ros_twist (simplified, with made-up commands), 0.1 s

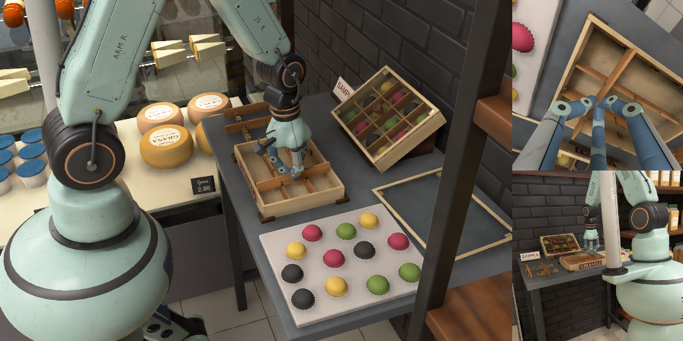R 373 71 48, 7 -3 -100, -3 100 -3, 0, tips 0 -9 146, 5 5 146, -5 5 146. Base. Camera 106 -757 732, 17 77 -61, 96 -27 -7

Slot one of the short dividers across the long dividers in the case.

twist: {linear: {x: 0.001, y: 0.003, z: -0.018}, angular: {x: -0.01, y: 0.09, z: 0.00}}
gripper: {position: 0.031}
thumb: {thumb_x: 0.000, thumb_y: 0.000, thumb_z: 0.000}
index: {index_x: 0.000, index_y: 0.000, index_z: 0.000}
middle: {middle_x: 0.000, middle_y: 0.000, middle_z: 0.000}
cmd_vel: {linear: {x: 0.000, y: 0.000}, angular: {z: 0.00}}
